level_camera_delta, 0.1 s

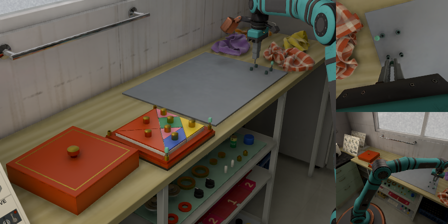R 381 637 1768, 0 100 -1, -58 0 -81, 11. Base. Camera 1507, 0 46 89, 100 -1 0

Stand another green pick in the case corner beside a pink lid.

R487469487500500500489 B500500500
